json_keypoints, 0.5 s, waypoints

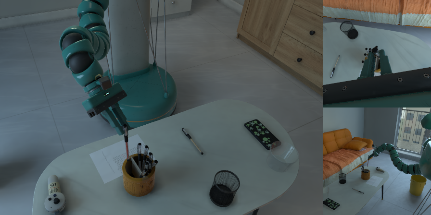R 794 -388 282, 67 25 -70, 39 -92 4, 13. Camera 1279 -555 837, -63 37 -68, 47 88 5
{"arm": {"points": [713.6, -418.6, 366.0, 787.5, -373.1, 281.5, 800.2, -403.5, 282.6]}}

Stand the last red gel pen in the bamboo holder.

{"arm": {"points": [711.9, -419.4, 278.5, 788.5, -376.6, 195.8, 795.8, -398.6, 194.5]}}
